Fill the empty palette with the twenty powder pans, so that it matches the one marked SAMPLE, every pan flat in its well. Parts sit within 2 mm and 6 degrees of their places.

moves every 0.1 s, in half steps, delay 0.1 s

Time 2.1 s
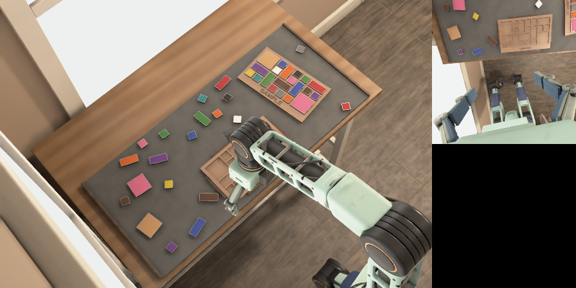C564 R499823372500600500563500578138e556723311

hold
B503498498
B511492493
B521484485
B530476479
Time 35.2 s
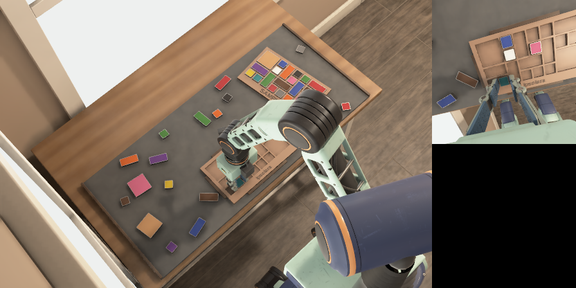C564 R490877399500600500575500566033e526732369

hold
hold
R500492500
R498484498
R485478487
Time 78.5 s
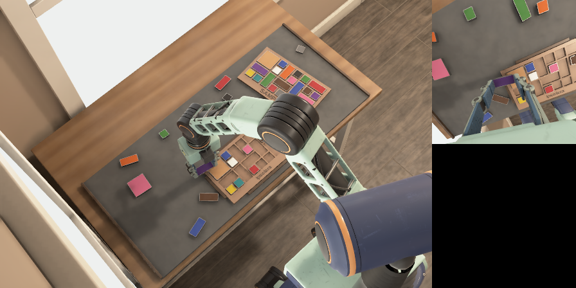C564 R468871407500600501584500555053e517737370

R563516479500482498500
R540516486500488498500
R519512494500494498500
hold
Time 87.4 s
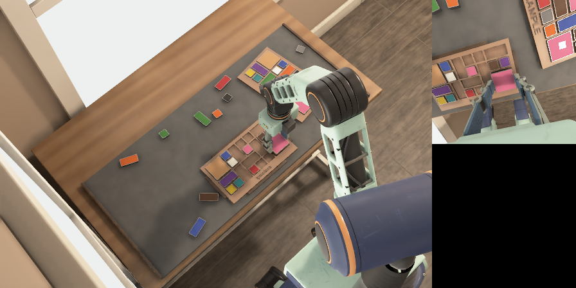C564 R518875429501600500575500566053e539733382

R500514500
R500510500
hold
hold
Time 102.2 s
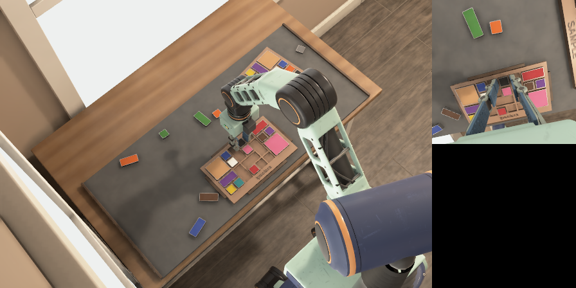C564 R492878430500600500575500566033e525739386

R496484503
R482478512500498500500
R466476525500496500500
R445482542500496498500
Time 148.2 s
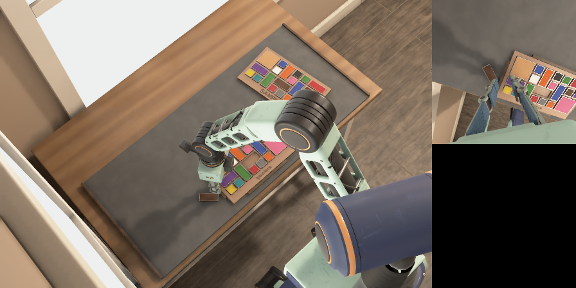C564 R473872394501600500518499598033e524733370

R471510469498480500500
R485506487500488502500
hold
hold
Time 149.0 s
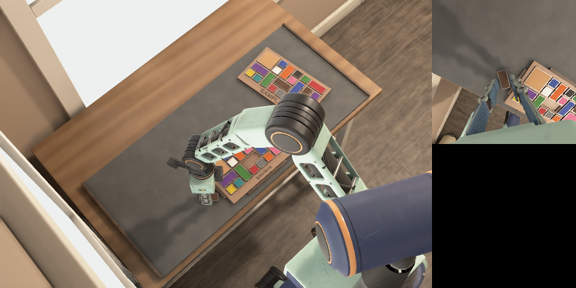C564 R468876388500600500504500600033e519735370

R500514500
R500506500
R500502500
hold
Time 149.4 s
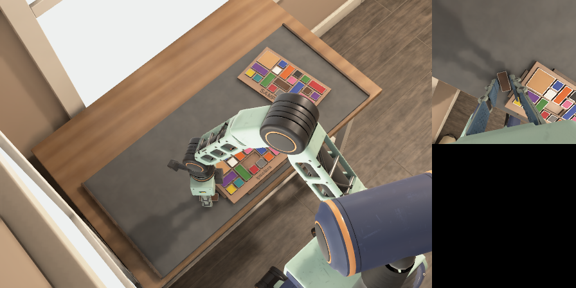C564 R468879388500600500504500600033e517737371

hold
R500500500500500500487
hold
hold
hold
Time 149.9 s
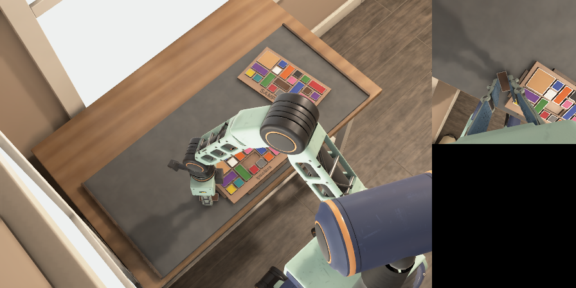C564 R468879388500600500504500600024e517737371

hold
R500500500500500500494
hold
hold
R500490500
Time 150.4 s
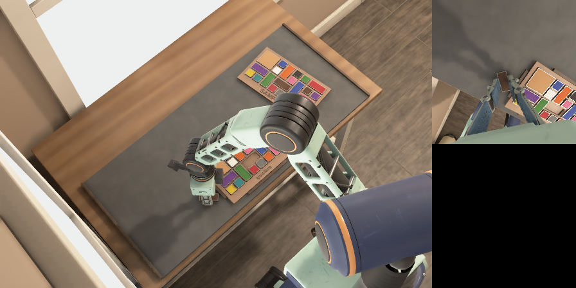C564 R468879388500600500504500600023e517737371

R502478502500498500500
R512468510500492500500
R522466520500482500500
R535474534500474500500
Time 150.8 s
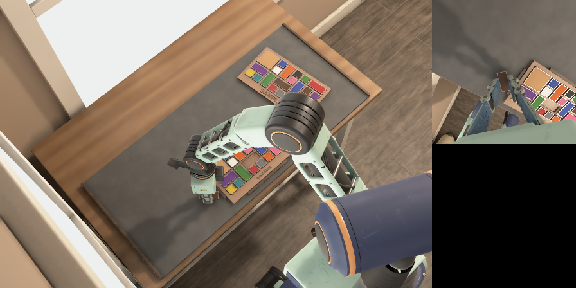C564 R469874389500600500502500600023e520735370

R547486544500468498500
R555496548498464498500
R553498549500464500500
R553500549500464500500
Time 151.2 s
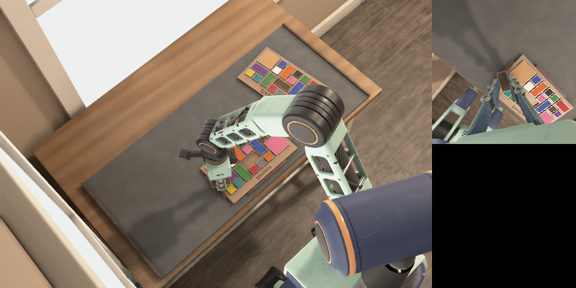C564 R478871398500600500479500598023e528732373

R553500549500464498500
R555504550502464498500
R553506549502464500500
R547512542500466500500
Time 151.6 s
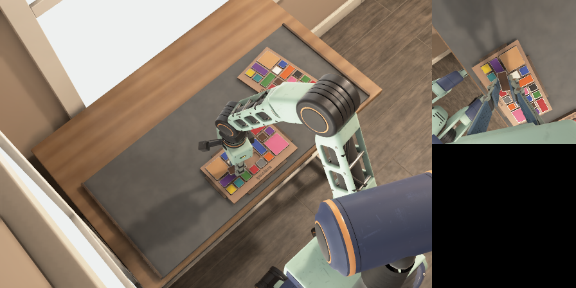C564 R490871409500600499453501588023e535732378

R538516535500472500500
R523516522502480500500
R510512508502490500500
R502506502500496500500
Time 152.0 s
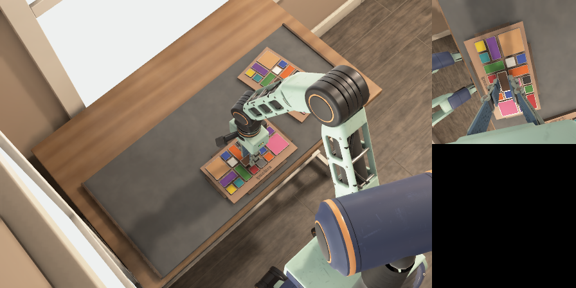C564 R498874416500600499435500576023e539733383

hold
hold
hold
R500504502
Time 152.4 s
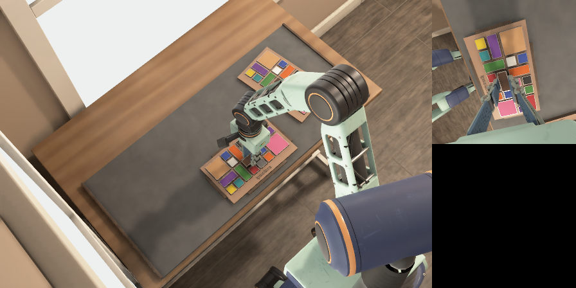C564 R499875416500600499434500575023e539733384

R500508502
R500510500
hold
R502502500
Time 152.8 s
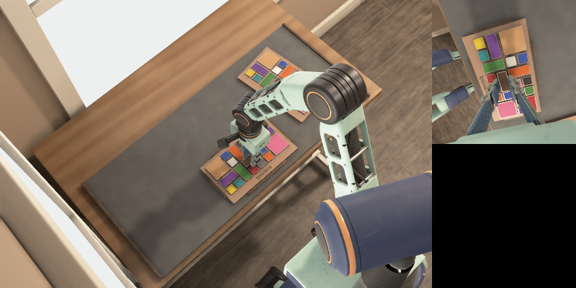C564 R499876416500600499434500575023e538734385

hold
hold
hold
R500500500500500500510
R500500500500500500509
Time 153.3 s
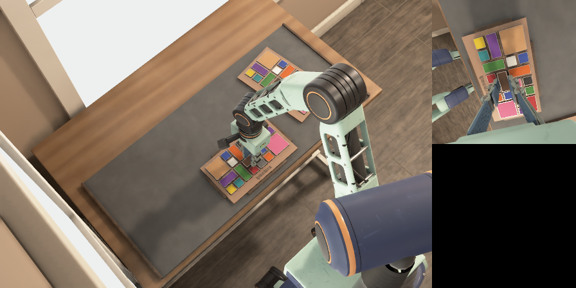C564 R499876416500600499434500575023e538734385

hold
hold
hold
hold
R500492500
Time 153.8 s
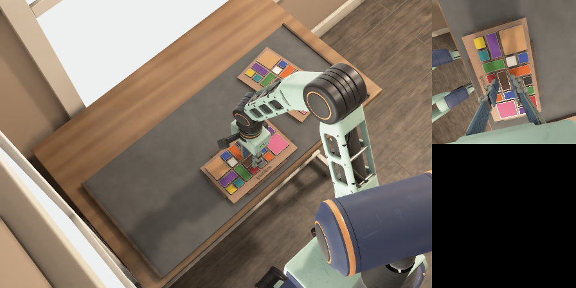C564 R499876416500600499434500575033e538734385

R500484498
R503470493
R508462488
R507472493e501484465
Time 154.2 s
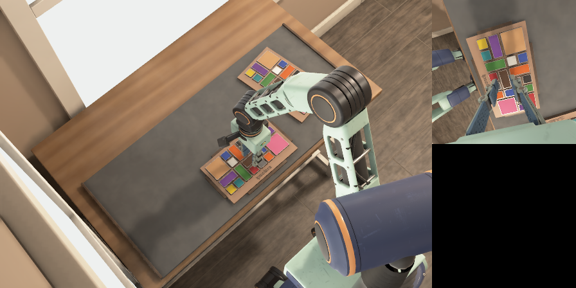C564 R499872415500600500434500575033e540732382

R502490498e482492473
R498500498e478498480
Re478500480
Re478500480
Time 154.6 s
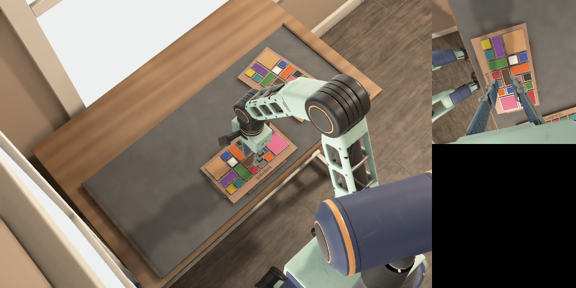C564 R500869415500600500434500575033e538730376

Re478500482
Re476500482
Re476500482
R499498496500500500540e482500479
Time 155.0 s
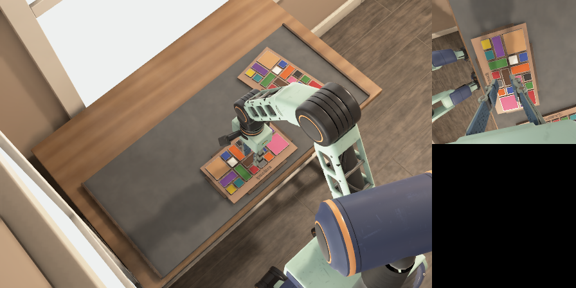C564 R500869415500600500434500575033e534730372

R511480484500500500540e508490468
R522460469500500500540
R531448459500500500540
R532446457500500500540
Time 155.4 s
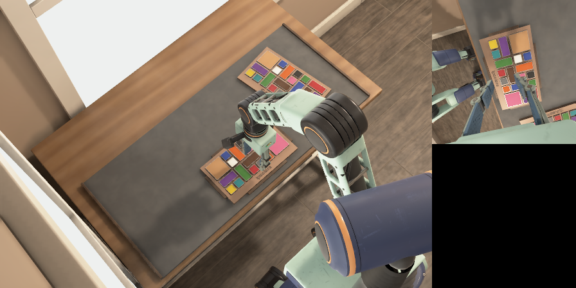C564 R503863410499600500434500575064e536727365

R532448457500500498530
R532448457
R531450459
R527454462
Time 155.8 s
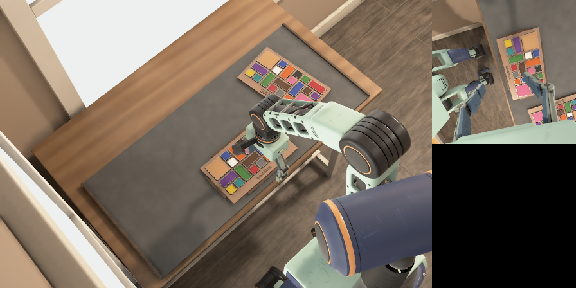C564 R510851401499600500434500575101e551723352

R520464469
R515476481
R508490490
R502498498
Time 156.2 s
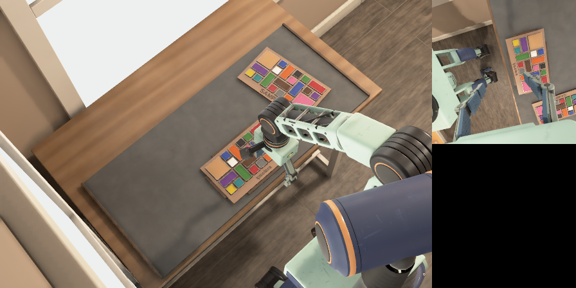C564 R514845395500600500434500575101e563722344

hold
hold
hold
hold
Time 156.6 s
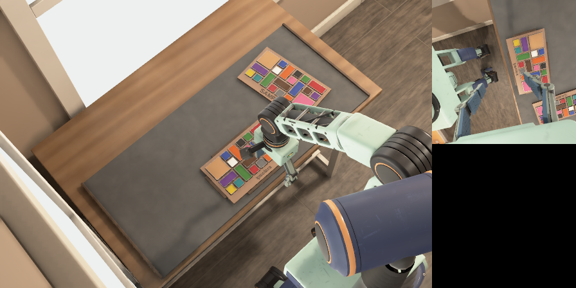C564 R514844395500600500434500575101e563722344

hold
hold
hold
hold
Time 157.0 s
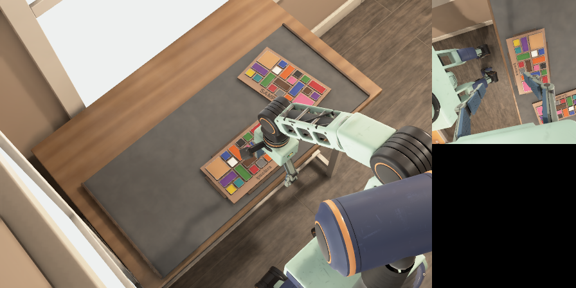C564 R514844395500600500434500575101e563722344

hold
hold
hold
hold
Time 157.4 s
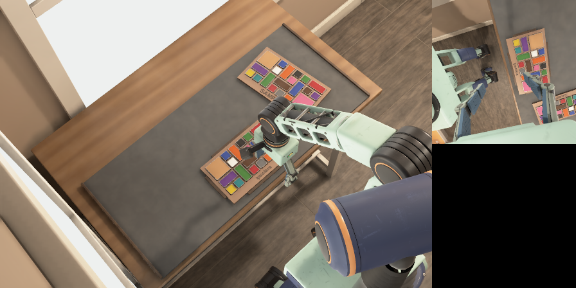C564 R514845395500600500434500575101e563722344

done
